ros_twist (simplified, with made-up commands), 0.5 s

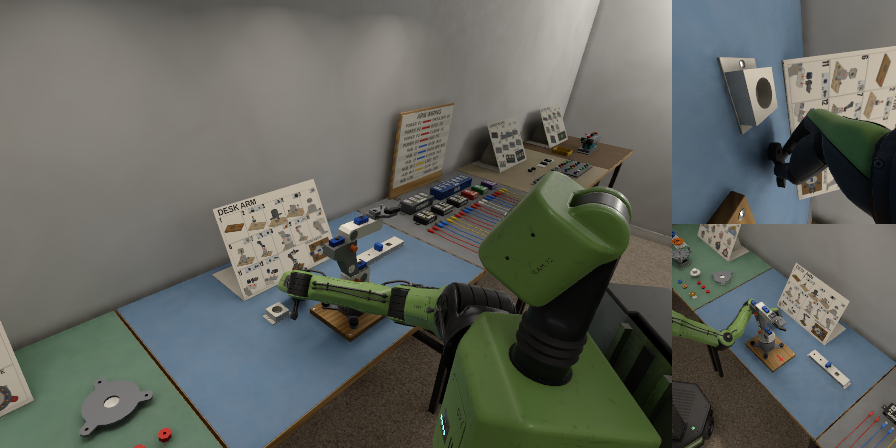R 418 -678 25, -39 -61 -69, 86 -50 -5, 0, tips 15 36 124, 16 58 126, 7 45 64, -10 42 57. Base. Camera 288 366 826, 3 -89 -46, -100 -7 6

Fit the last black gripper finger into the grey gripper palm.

twist: {linear: {x: 0.100, y: 0.076, z: 0.075}, angular: {x: -0.15, y: 0.08, z: 0.54}}
gripper: {position: 0.001}
thumb: {thumb_x: 0.000, thumb_y: 0.000, thumb_z: 0.000}
index: {index_x: 0.000, index_y: 0.000, index_z: 0.000}
middle: {middle_x: 0.000, middle_y: 0.000, middle_z: 0.000}
ring: {ring_x: 0.000, ring_y: 0.000, ring_z: 0.000}
cmd_vel: {linear: {x: 0.000, y: 0.000}, angular: {z: 0.000}}
